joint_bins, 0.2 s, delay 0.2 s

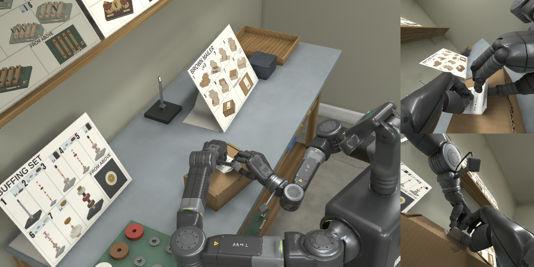R joints 78 13 -102 115 -34 -104 94, 506 42 107, 91 4 -42, 42 2 91, 9, tips 14 33 124, 21 58 125, 4 57 123, -12 53 121, -27 59 110. L joints 88 42 -80 95 94 -38 -11, 568 50 87, 18 -30 -94, -47 81 -35, 0, tips 13 -50 120, 23 -48 125, 3 -52 125, -12 -51 122, -27 -53 109. Torso joints 225. Base. Camera -269 856 1177, 59 -50 -64, -67 -74 -4

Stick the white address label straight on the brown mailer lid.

116 143 154 158 140 136 99 46 128 120 128 128 136 128 128 136 129 128 137 128 127 138 128 128 128 128 128 128 128 128 0 128 128 128 128 128 128 128 128 128 128 128 128 128 128 128 128 128 128 128
